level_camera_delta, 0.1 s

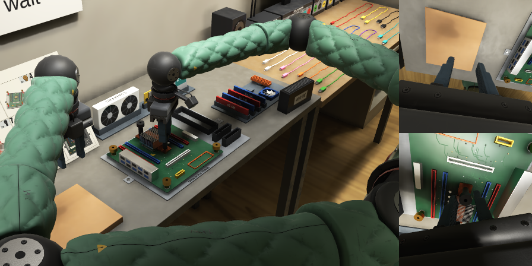R -74 744 1056, 0 100 0, -25 0 -97, 31. L -273 648 819, 1 100 0, 65 -1 76, 42. Camera 823, 2 57 82, 100 -3 0

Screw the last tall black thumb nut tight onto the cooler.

R500500500500449500500 L500500500
